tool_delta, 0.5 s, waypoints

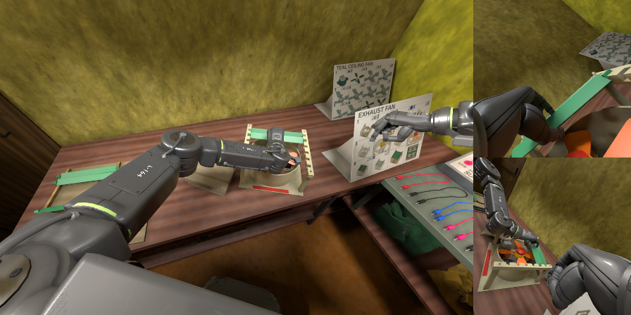R 403 331 363, -28 95 13, -60 -28 75, 0, tips 18 37 68, 15 40 104, 5 36 63, -8 34 56, -18 32 50. L 168 474 526, 10 75 65, -12 66 -74, 12, tips 13 -22 104, 13 -56 105, 6 -38 54, -8 -35 48, -18 -34 44. Base. Head 14 49. Camera 1413, 0 75 66, 100 0 0

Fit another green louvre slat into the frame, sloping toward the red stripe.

R500500500500500500500t500500501i500500501m500500500r500500500l500500500 L501502502511500500502t500501500i500499500m500500500r500500500l500500500 B500500500
